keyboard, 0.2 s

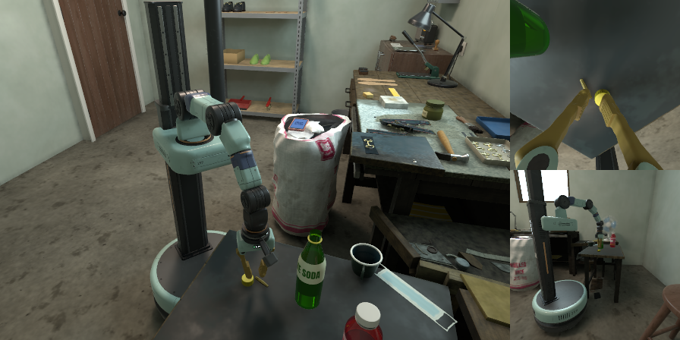R 1 619 573, 0 100 0, -99 0 -15, 18. Camera 1167, 0 49 87, 100 0 0

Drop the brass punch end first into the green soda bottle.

> d3 r2 s1 q13
